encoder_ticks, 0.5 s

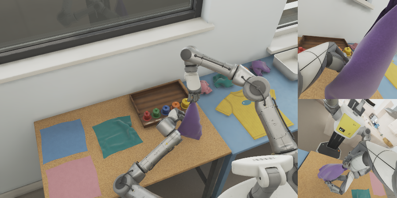R joints 123 29 -101 49 165 -115 -114, 609 -45 328, 0 1 -100, -96 28 0, 0, tips 18 48 134, 24 56 136, 8 49 134, -11 51 132. L joints 52 37 -45 116 45 -58 91, 651 -43 132, -7 -77 -64, -100 9 0, 0, tips 18 -46 135, 26 -55 136, 4 -48 134, -11 -51 131. Torso joints 562. Base. Camera -187 501 1338, 64 -24 -73, -37 -93 -2
3447,2383,897,2607,3920,744,756,0,18,48,134,24,56,136,8,49,134,-11,51,132,2645,2465,1537,3367,2555,1385,3082,0,18,-46,135,26,-55,136,4,-48,134,-11,-51,131,562,0,0,2048

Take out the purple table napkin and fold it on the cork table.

3428,2409,938,2631,3899,780,833,0,22,80,117,20,35,126,5,40,129,-11,51,132,2645,2466,1535,3364,2550,1383,3081,0,23,-83,116,19,-32,125,5,-41,129,-11,-51,131,562,0,0,2048
